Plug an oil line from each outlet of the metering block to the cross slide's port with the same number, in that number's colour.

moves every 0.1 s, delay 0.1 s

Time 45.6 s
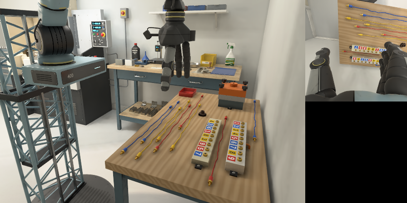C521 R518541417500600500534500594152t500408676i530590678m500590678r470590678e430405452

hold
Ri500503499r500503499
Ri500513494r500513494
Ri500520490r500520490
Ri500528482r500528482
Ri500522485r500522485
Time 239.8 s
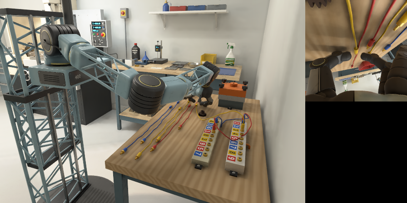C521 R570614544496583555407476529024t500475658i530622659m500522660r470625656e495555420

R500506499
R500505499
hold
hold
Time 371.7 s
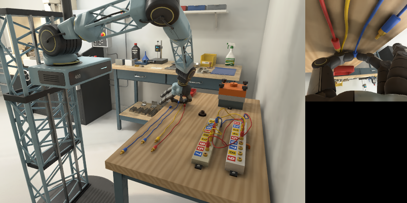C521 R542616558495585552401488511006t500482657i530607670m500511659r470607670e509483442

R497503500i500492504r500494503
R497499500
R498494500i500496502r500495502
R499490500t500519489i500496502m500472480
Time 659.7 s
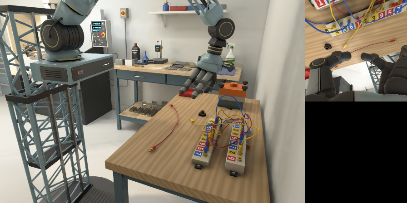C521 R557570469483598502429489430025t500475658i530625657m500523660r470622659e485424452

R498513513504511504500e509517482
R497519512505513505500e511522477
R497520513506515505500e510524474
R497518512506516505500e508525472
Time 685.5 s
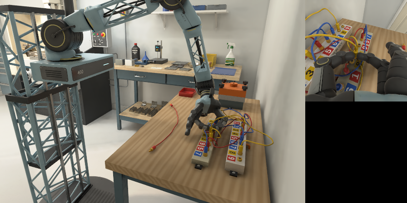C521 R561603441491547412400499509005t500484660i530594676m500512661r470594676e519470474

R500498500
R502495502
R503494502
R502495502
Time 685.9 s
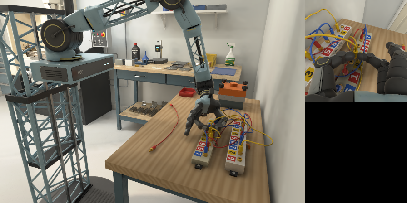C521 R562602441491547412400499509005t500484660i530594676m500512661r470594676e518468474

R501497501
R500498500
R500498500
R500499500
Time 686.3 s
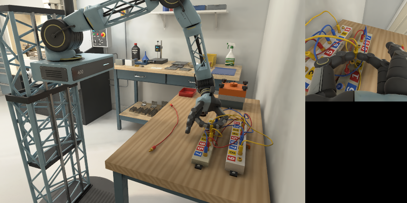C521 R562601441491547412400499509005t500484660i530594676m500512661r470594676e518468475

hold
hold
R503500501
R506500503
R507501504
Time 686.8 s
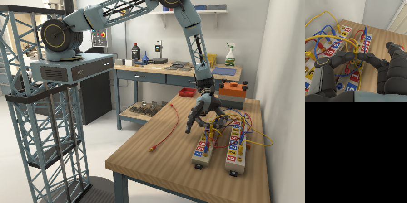C521 R563601442491547412400499509005t500484660i530594676m500512661r470594676e518468475

R506502503
R503504501
R501506500
R500505499
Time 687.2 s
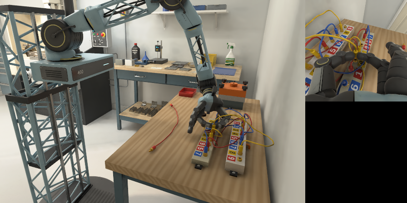C521 R565602443491547412400499509005t500484660i530594676m500512661r470594676e519470476

R499503499500500499500
R497501498
R495500496
R493500495
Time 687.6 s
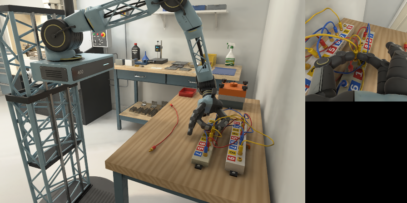C521 R564603442491547412400499509005t500484659i530594676m500512661r470594676e519471475

R493500495
R495501496
R496502497
R493502498
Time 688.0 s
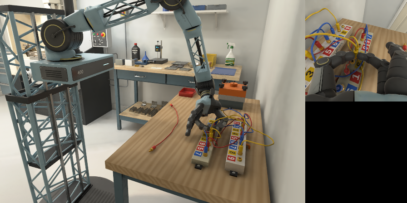C521 R562604440491547412400499509005t500484659i530594676m500512661r470594676e519470474

R490501498
R489500498
R490500498
R493500499
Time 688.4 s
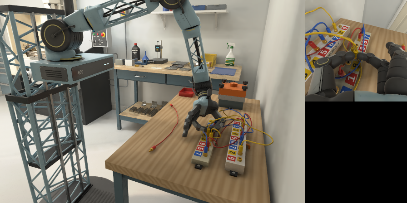C521 R558604440492547412400499509005t500484659i530594676m500512661r470594676e518469474

R497500499
hold
hold
hold
R503500501
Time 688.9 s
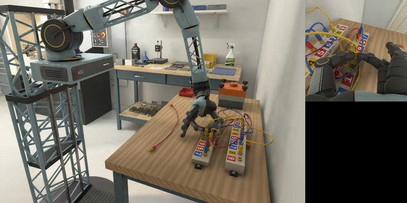C521 R557604439491547412400499509005t500484659i530594676m500512661r470594676e518468474

R506499501
R509498502
R510497504
R509496504
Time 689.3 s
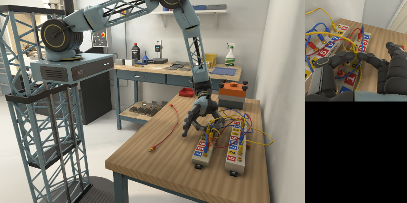C521 R559604440491547412400499510005t500484659i530594676m500512661r470594676e518469474

R507494503
R504494501
R501495501
R500497500
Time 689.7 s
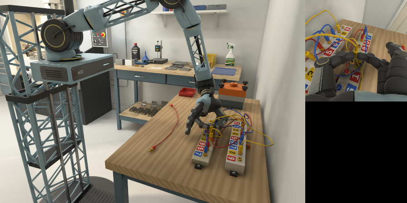C521 R562601441491547412400499510005t500484659i530594676m500512661r470594676e518468475

R500498500
hold
hold
hold
R502500501497500500500
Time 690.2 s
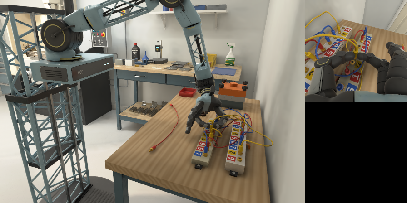C521 R562601441491547412400499509005t500484659i530594676m500512661r470594676e518468475

R503501503494500500500
R504502504492500501500
R504502503492500500500
R503502502494500500500
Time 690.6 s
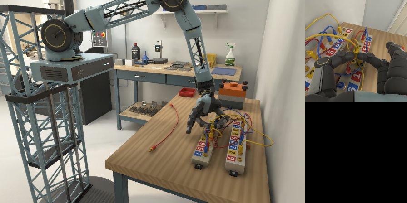C521 R563601442491540409400499510005t500484659i530594676m500512661r470594676e520472479

R503501502496500500500
hold
R501500501
hold
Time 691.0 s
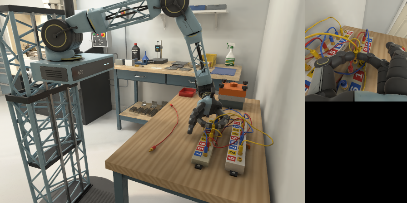C521 R565601443491534407400500510005t500484659i530594676m500512661r470594676e521476482

hold
hold
R500502501
R500503502
hold
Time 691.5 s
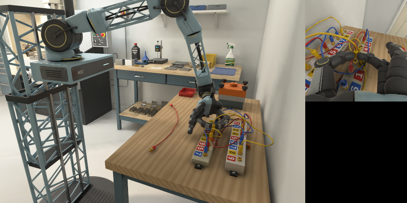C521 R565602443491534407400500510005t500484659i530594676m500512661r470594676e521476482

R500501501
hold
hold
hold
R500502500
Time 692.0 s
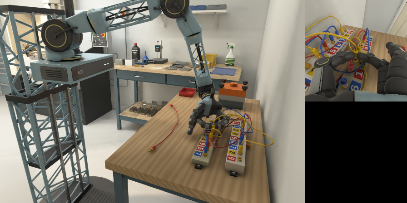C521 R565602444491535407400500510005t500484660i530594676m500512661r470594676e522477483

R500503500
R500504500t500512493i500501500m500483490r500501500
R499504500t500514492m500480488
R499504500t500515490m500478486
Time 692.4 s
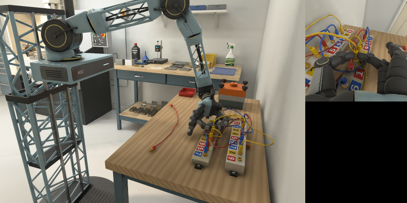C521 R565604444491535407400500510005t500484660i530595676m500512661r470595676e522478483

R500504500t500512492i500498501m500482489r500498501e501505497
Rt500513492i500499501
Rt500515491i500499500m500479487r500499500
Rt500516489m500477484
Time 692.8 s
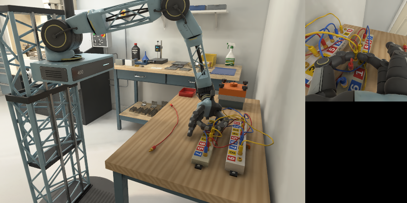C521 R565605444491535407400500510005t500484660i530594677m500512661r470593677e522479482

Rt500518488i500501499m500474482r500501499
R500502499t500520486m500471479
R500505500i500501500
R500507500
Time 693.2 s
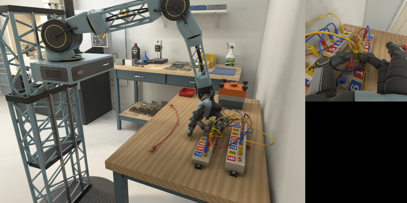C521 R565605444491535407400500510004t500484660i530594676m500512661r470594676e522479482

Rt500521485m500471479
hold
R500505500499500501500
hold
Rr500501500
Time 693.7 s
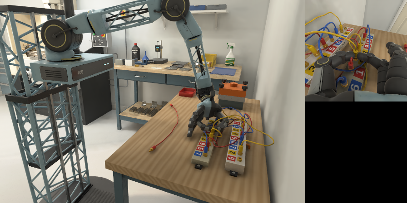C521 R565605444491535407400501510004t500484660i530594676m500512661r470594676e522480482

R500503499t500515489i500508496m500479485r500508496
R500501499t500503495i500517491m500495495r500517491
R500500500t500495498i500527483m500507499r500522487
R499499499500500501500t500493498i500523484m500509499r500517489
R499491497506500500500t500492499i500514489m500510500r500514490
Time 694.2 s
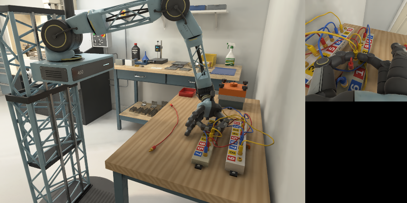C521 R565605444491535407400500510006t500484659i530610668m500512659r470609669e522479482

R499483495512500499500t500494499m500505501r500510492
R498482493510501499500
R498488494t500500501i500501499
Rt500501501m500499500
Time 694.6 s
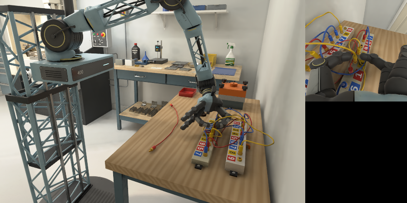C521 R564600441491547412400500510022t500476657i530624657m500521660r470624657e518468474

R500498499500500500500
hold
Rt500501500
Rt500502500m500498500
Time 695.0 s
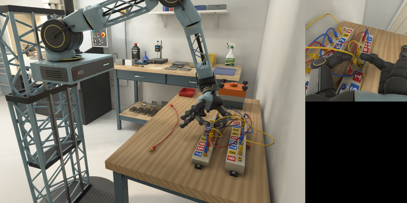C521 R564599441491547412400500510020t500477658i530624657m500520660r470625657e518467474

Rt500505500m500495500
R500500500
Rt500505500m500495500
Rt500504500m500495500
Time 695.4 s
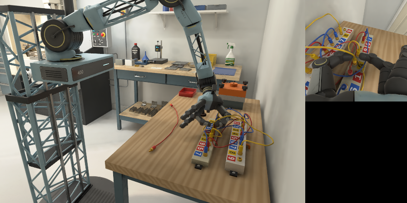C521 R564599441491547412400500510012t500481658i530624657m500516660r470625657e518467474

Rt500504500m500495500
Rt500504500m500495500
Rt500504499m500495500
Rt500505499m500495500
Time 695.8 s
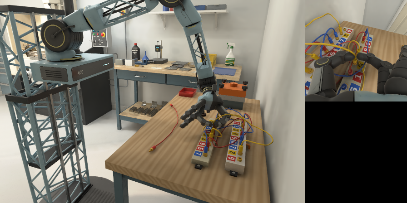C521 R564599441491547412400500510003t500485659i530624657m500511660r470625657e518467474

Rt500505499m500495500
Rt500500499m500498499
Rt500507495i500497503m500488493r500497503
Rt500514491i500493506m500478486r500493506
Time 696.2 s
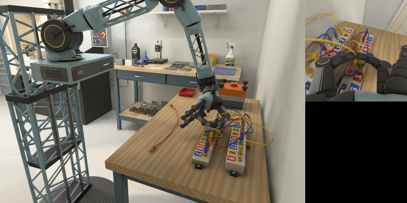C521 R564599441491547412400500510001t500485659i530624657m500509661r470625657e518467474

Rt500519487m500472479
R500500500i500492506m500474481r500492506
R500503500t500517489i500492506r500492506
R500507500i500492506r500492506
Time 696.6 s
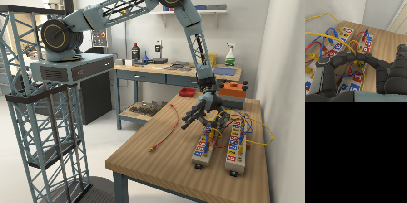C521 R564599441491547412400500510000t500488657i530616664m500505659r470617664e518468474

R500510500i500492505r500492505
R499512500i500492505r500492505
R499514500i500492505r500492505
R499514500i500492505r500492505
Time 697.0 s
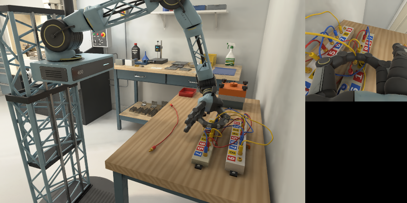C521 R564602441491547412401500510000t500489657i530607670m500505658r470607670e519470474

R499516501i500493504r500492504
R499519501i500496502m500475483
R499520501t500516491i500498501
Ri500498501r500496502
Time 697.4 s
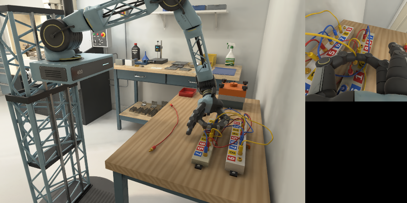C521 R564602440492547412401501510000t500489655i530599675m500506657r470598675e519471474

hold
Rr500497501
Ri500499500m500475485
hold
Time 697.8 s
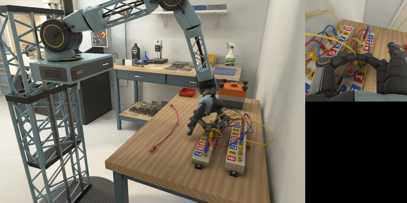C521 R564602440492547412401502510000t500489655i530597676m500506657r470594676e519470474

R499518502t500515492r500501500
R499509502t500509495i500507496m500484491r500508496
R499499503t500496500i500517490m500502499r500517491
R500492506t500487503m500515502r500522487
R500487511t500486504i500516489m500518503r500520487
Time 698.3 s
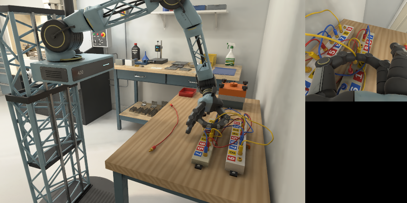C521 R564600442491548412400500510003t500485656i530610668m500511658r470609669e518468474

R500481514t500487502i500514489m500516502r500515488
R500476515501498500500t500494500i500511491m500507501
R499476512503494500500t500498499m500501500
R496478507506490501500
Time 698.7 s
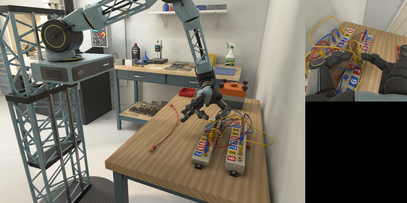C521 R564591448495549413400500506027t500474658i530624658m500524660r470623658e515459476

R492479503508487501500t500501500r500501499
R489480500509486501500m500499500
R485484497510485502500
R483489494510485503500
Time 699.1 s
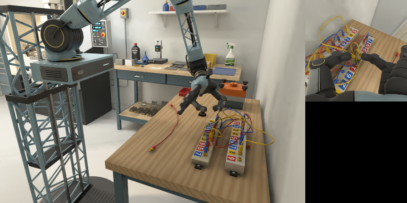C521 R561584449510558419401499487025t500475657i530624657m500523660r470624657e507446472

R481493492510485504500
R482495492510484504500
R482497493510484505500
R483498492510484505500
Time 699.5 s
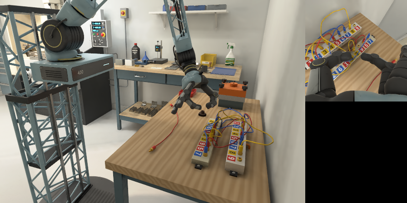C521 R554581446524570432407497463024t500475658i530624657m500523660r470624657e495431463

R484499492509485506500
R484499492509485506500
R485499493509484507500
R486499493508484507500
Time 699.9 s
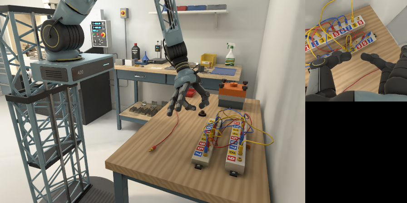C521 R547581443532580449419495442024t500475658i530624657m500523660r470624657e484422455

R486499493508485507500
R486499493507485508500e477488485
R487499492507484509500
R488500492506485509500
